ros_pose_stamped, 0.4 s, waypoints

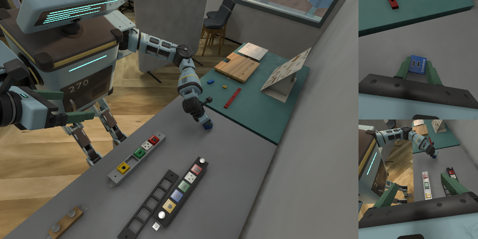R 423 -211 466, -4 83 -55, 100 7 3, 110. L 598 365 49, 36 54 -76, 84 -55 0, 38. Base. Camera 811 -338 805, -34 58 -74, 80 59 10
right_pose: {position: {x: 0.4234, y: -0.2111, z: 0.4659}, orientation: {x: -0.596, y: -0.649, z: -0.332, w: 0.337}}
right_gripper: {position: 0.1100}
left_pose: {position: {x: 0.5979, y: 0.3654, z: 0.0491}, orientation: {x: -0.825, y: -0.447, z: -0.305, w: 0.163}}
left_gripper: {position: 0.0384}
base: {forward: 0.0000, left: 0.0000, turn_left: 0.000}

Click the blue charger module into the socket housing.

left_pose: {position: {x: 0.5973, y: 0.3617, z: 0.0839}, orientation: {x: -0.837, y: -0.424, z: -0.309, w: 0.154}}
left_gripper: {position: 0.0288}
